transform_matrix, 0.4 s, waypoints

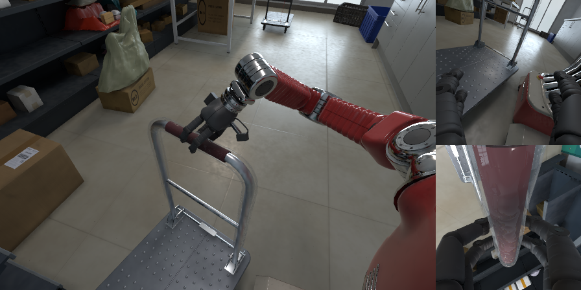R 561 -277 777, 55 22 -81, 24 89 40, 25, tips 19 -22 145, 18 19 146, -18 24 146, -18 -27 146. L 356 245 372, 18 -96 -21, -92 -24 30, 126, tips 18 74 147, 18 -74 147, -18 -74 147, -18 74 147. Camera 370 125 1199, 21 -68 -70, -95 -32 3
right matrix: -0.803 0.239 0.546 0.561 0.411 0.885 0.218 -0.277 -0.431 0.400 -0.809 0.777; gripper: 0.025; thumb: 0.019 -0.022 0.145; index: 0.018 0.019 0.146; middle: -0.018 0.024 0.146; ring: -0.018 -0.027 0.146
left matrix: 0.335 -0.924 0.183 0.356 -0.141 -0.241 -0.960 0.245 0.932 0.296 -0.211 0.372; gripper: 0.126; thumb: 0.018 0.074 0.147; index: 0.018 -0.074 0.147; middle: -0.018 -0.074 0.147; ring: -0.018 0.074 0.147

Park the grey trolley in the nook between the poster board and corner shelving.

right matrix: -0.810 0.225 0.542 0.604 0.403 0.884 0.236 -0.194 -0.426 0.410 -0.807 0.779; gripper: 0.011; thumb: 0.018 0.002 0.135; index: 0.018 -0.017 0.125; middle: -0.018 -0.015 0.126; ring: -0.018 0.017 0.126
left matrix: 0.334 -0.925 0.183 0.356 -0.140 -0.240 -0.961 0.245 0.932 0.295 -0.210 0.372
